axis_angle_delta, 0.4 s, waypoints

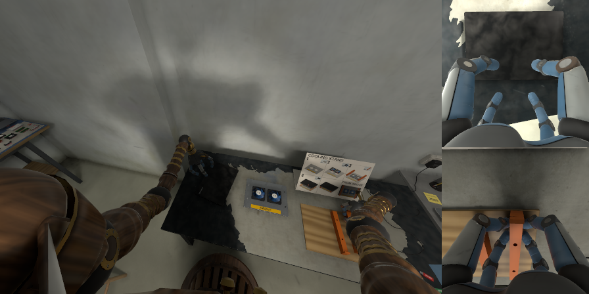R 611 -720 33, 1 0 -100, -71 -71 -1, 31, tips 0 -26 177, 26 5 176, 4 25 177, -24 -4 177. L 703 285 113, -9 -41 -91, -82 -48 30, 100, tips 0 60 179, 59 0 179, 0 -59 179, -59 0 179. Base. Camera 116 16 1051, 66 16 -74, 23 -97 0

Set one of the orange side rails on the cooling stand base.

right position: 0.0 0.0 0.8; gripper: 1.6; thumb: 0.0 1.2 -0.7; index: -1.5 -1.2 -0.8; middle: -0.8 -1.6 -0.8; ring: 1.6 0.9 -0.9
left position: 0.0 0.0 0.0; gripper: 10.0; thumb: 0.0 0.0 0.0; index: 0.0 0.0 0.0; middle: 0.0 0.0 0.0; ring: 0.0 0.0 0.0
base: 0.0 0.0 0.0
